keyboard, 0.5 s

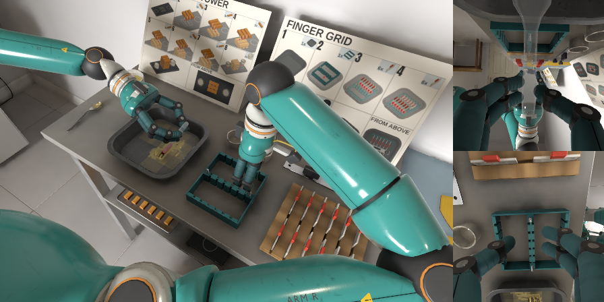R 72 481 324, -1 100 1, -51 0 -86, 33, tips 0 -26 146, 12 24 147, -12 24 147. L -92 452 419, 78 40 -48, 53 -2 85, 12, tips 0 15 144, 12 -13 145, -12 -13 146. Camera 594, 3 78 63, 100 -4 0

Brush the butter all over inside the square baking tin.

L> a56 f4 w33 i1 j3 x12
